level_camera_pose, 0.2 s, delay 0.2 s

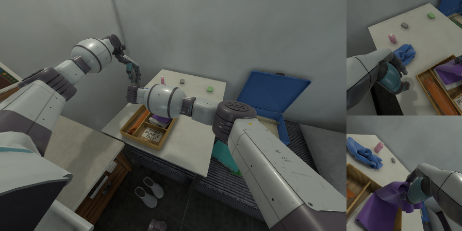R -70 535 595, 40 91 12, 40 -29 87, 0, tips 22 51 153, 29 73 153, 4 63 156. L -285 469 760, 8 85 -52, -49 -42 -76, 23, tips 21 -36 153, 30 -79 154, 6 -79 154. Base. Head 22 49. Camera 690, 0 75 66, 100 0 0
R482634399540591512540471587000t500500500i500500500m500500500 L429617440508585448451458424023t500500500i500500500m500500500 B500500500 E500500

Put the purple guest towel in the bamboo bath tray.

R479638392550582527540450577000t503527488i500487495m502487493 L429617440507585448451457424022m500499500
